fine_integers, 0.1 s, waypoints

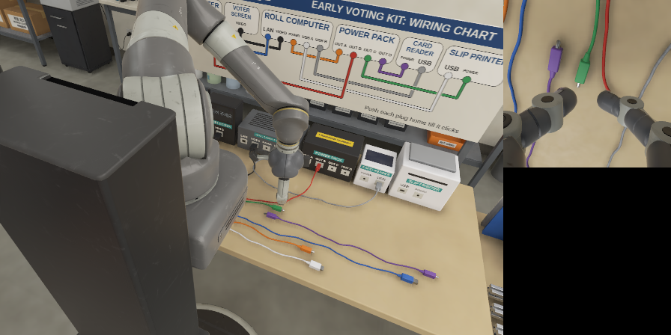R 429 -111 68, 0 -5 -100, 97 24 -1, 20, tips 0 -23 175, 30 125 157, 0 20 178, -30 125 156. Base. Camera -259 -245 775, 71 25 -66, 38 -92 6
42904,-11149,6779,19123,24512,-660,1977,0,-2258,17531,3034,12491,15659,0,2049,17831,-3034,12510,15641,0,0,0

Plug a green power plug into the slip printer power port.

42240,-10794,6452,19062,24599,-662,1912,0,-2223,17527,3034,12497,15652,0,2038,17836,-3034,12612,15576,-1,2,-2
